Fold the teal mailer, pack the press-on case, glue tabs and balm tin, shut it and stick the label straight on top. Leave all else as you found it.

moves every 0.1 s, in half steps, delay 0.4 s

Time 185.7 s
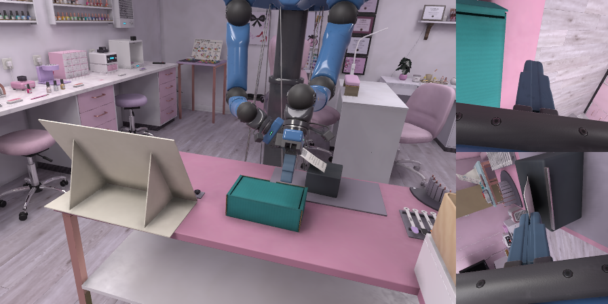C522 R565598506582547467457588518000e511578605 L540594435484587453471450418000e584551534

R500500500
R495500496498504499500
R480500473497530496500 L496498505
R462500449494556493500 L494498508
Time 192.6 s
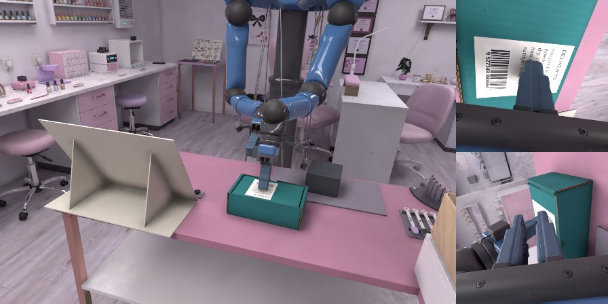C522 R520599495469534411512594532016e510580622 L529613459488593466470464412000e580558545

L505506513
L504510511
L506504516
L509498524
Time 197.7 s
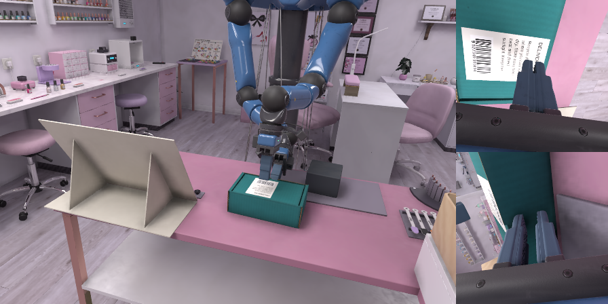C522 R539622480469544416515590541016e523575598 L528604456493598479466478409000e575548536

hold
hold
hold
hold
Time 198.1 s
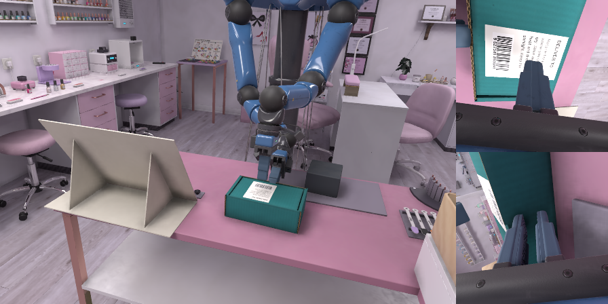C522 R537621474469544416515590541016e524573594 L527604456493598480466479408000e575547535

hold
R502498501
hold
hold
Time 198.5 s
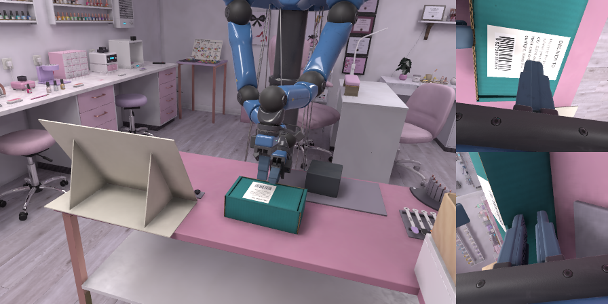C522 R537622474469544416515590541016e524573594 L527604456493598480466479408000e575547535

hold
L501524503505500498500
L502550505513500495500
L502554505513500495500
R500500500 L502542505508500497500
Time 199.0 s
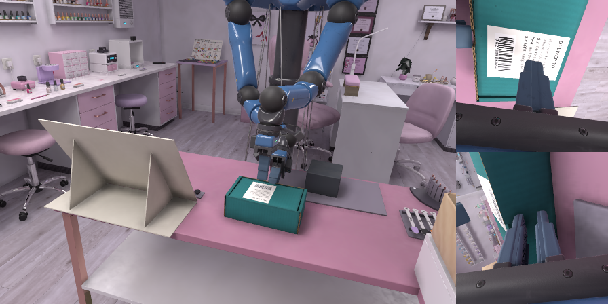C522 R537621474469544416515590541016e524573594 L527604456493598480466479408000e575547535

L506524516
L510510529
L514512540
L516512541
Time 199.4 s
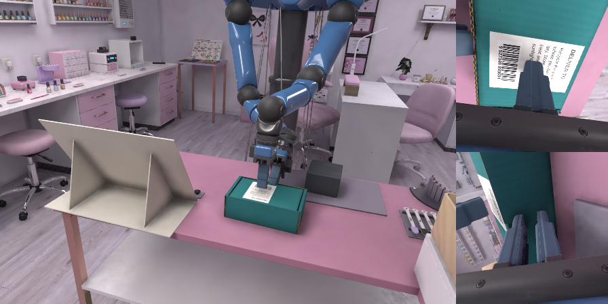C522 R537621474469544416515590541016e524573594 L527612457495599487466486407000e573542531

L514512540
L513512537
L509512527
hold
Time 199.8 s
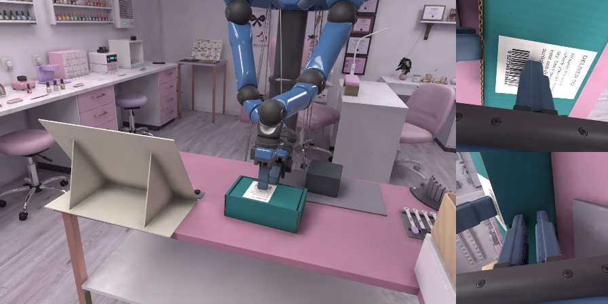C522 R538621475469544416515590541015e524574594 L529614461495599487466486407000e575548536

hold
hold
L505488509500500500500
R497498501 L505464503495500502540
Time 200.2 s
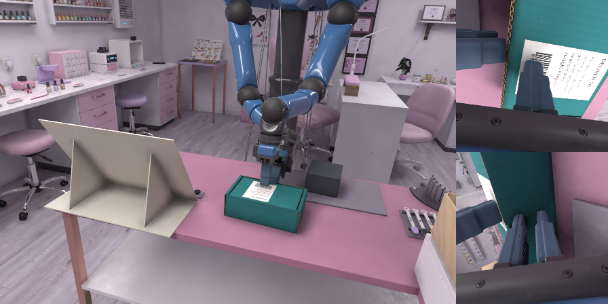C522 R538621475469544416515590541015e524574594 L531614467495599486466486407000e578554541

R490486526503500499500 L510444485484500506540
R480472552505500498534 L520438472476500509540
R461462559 L531438457467502513540
R439454553501500498500 L538442443457502517540
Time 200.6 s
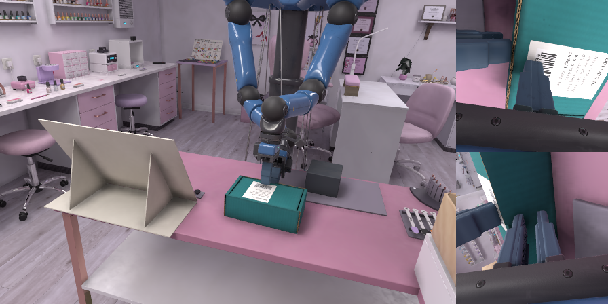C522 R538621475469544416515590541016e524574594 L531613468495599487466486407000e578556542

R422450547 L539452432443502522528
R412448540 L539460428433504526500
R408452531 L539466428427506527500
R405456523499500502500 L535468435429506528500
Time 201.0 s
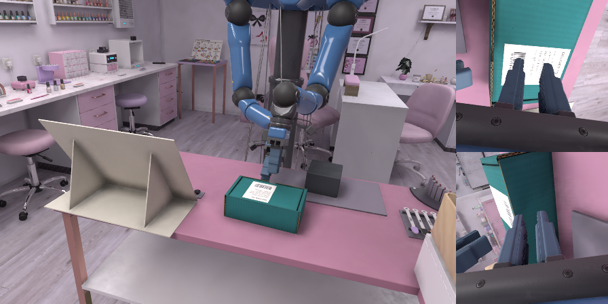C522 R531615485469547417516589544016e519577604 L536599460487593465467463413029e583561546

R400466510499498502500 L523478460454504518500
R393474496500496500500 L509492486481500507500
R388480484500496500500
R388482480500496500500 L498502499
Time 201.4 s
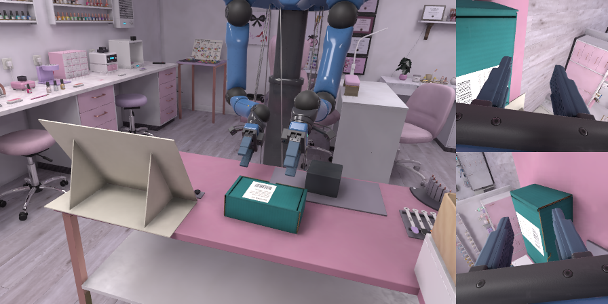C522 R512604493470547417517588544050e511580619 L545591444469562427476421443050e595570557

R388484480502494501500
R388482480502494501500
R390482481500496500500
R390482481500496500500
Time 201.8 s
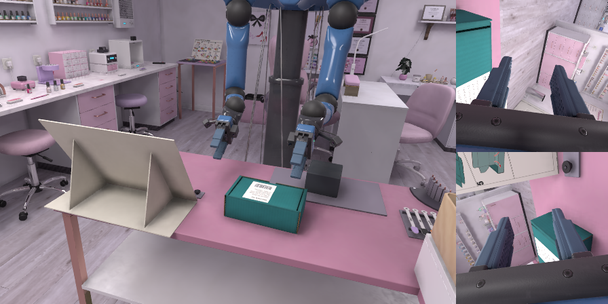C522 R488599492473547416515588545050e509580621 L547589441466549420481413455050e598572561

R388484480502494501500
R388484480502494501500
R390484481500494500500
R390482481500496500500
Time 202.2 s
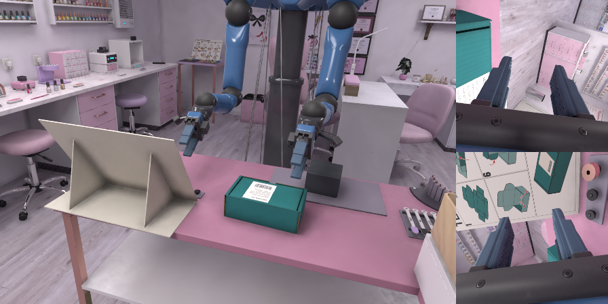C522 R463595488477548415514588546050e506579613 L547589441466549420481413455050e598572561

R387482482502496501500
R393484482502494501500
R432488490
hold
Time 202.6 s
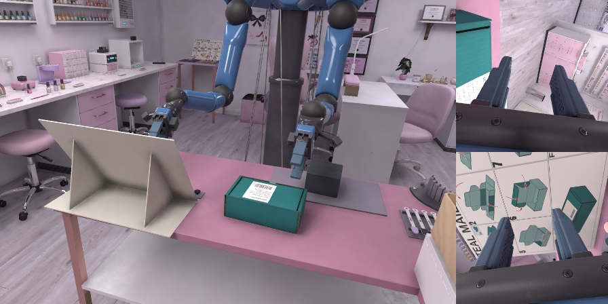C522 R439591483481548414511588546050e495576601 L547589441466549420481413455050e598572561

R500498500
hold
hold
hold
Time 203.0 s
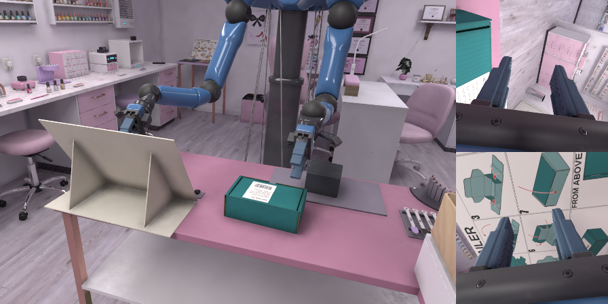C522 R420589480484548414510587548050e481569591 L546589441466549420481413455050e598572561

R500502500
R500502500
hold
hold
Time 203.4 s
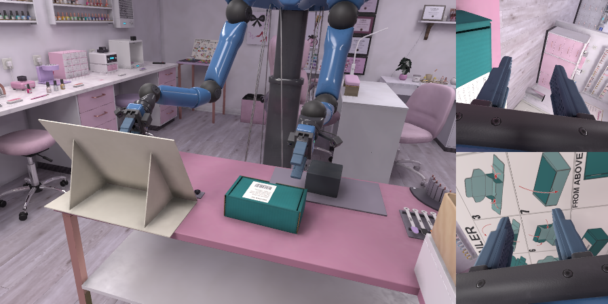C522 R420588480483548414510587548050e481569591 L547589441466549420481413455050e598572561

hold
B500495500
B500486500
B500475500
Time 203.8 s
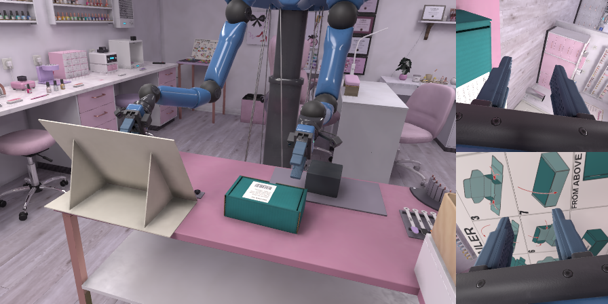C522 R420589480483548414510587548050e481569591 L547589441466549420481413455050e598572561

B500465499
B500456499
B499451500
B499448500
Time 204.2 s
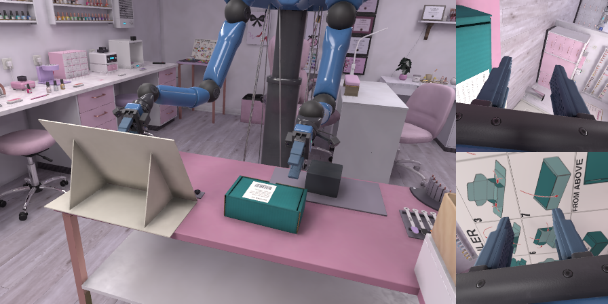C522 R418588481483549414509587548050e479569592 L544589442466549420481413455050e596572561

B500446499
B500446499
L500500500 B500450500
B500455500
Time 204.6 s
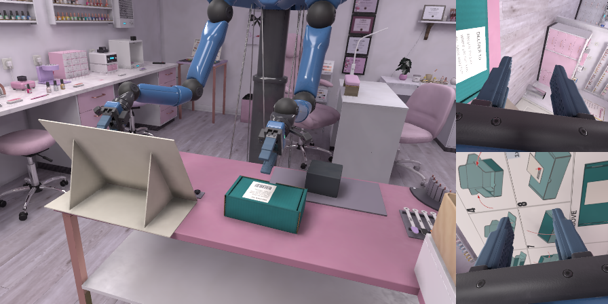C522 R397589487483549414510587548050e461569598 L523589448466549420481413455050e578572567

B500462499
B500471499
B500482500
B500492500
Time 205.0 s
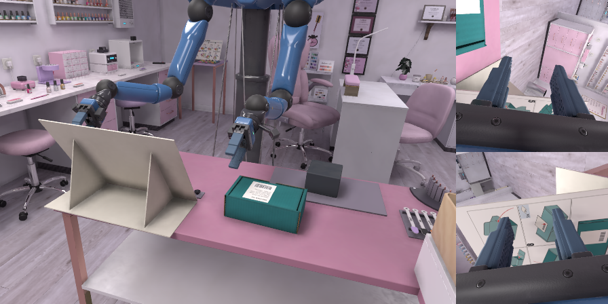C522 R375589494483548414510587547050e439569604 L501589455466549420480413455050e556572573

hold
hold
hold
hold
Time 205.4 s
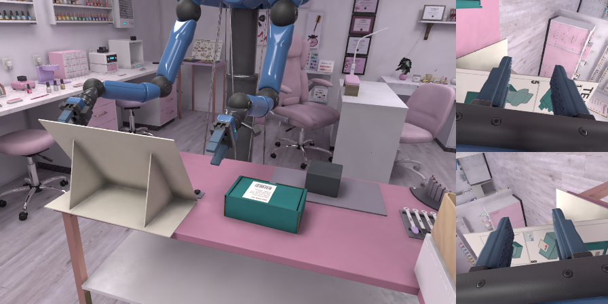C522 R364589498483548414510587547050e426569608 L490589458466549420480413455050e543572577

hold
R493516472 L480516477
R491532445 L465532452
R491540431 L461538442
